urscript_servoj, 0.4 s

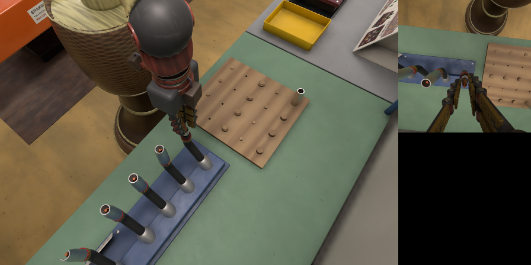R joints 26 9 32 94 0 44 -32, 513 -237 201, 0 0 -100, -10 99 0, 18. Torso joints 266. Camera 719 -423 711, -29 33 -90, 82 58 -5
servoj([0.4576, 0.1595, 0.5610, 1.6441, -0.0027, 0.7739, -0.5582])
rq_move(221)
set_torso([0.266])

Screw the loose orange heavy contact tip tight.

servoj([0.4581, 0.1628, 0.5585, 1.6403, -0.0018, 0.7773, -1.4835])
